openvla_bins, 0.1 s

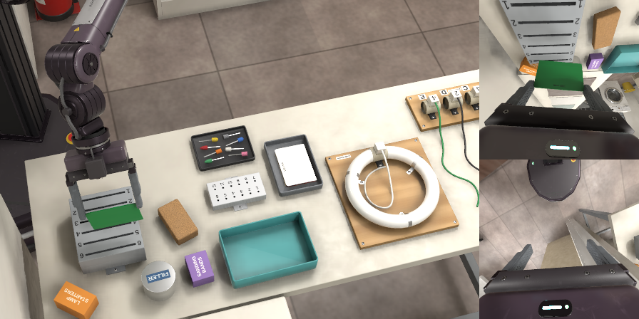R -726 -154 1435, -2 54 84, 100 9 -3, 110. L -247 90 1401, 18 92 36, 98 -21 3, 99. Base. Camera 1395, 2 -55 -84

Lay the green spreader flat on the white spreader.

128 128 128 128 128 128 255 142 122 131 142 147 131 208 128 128 128
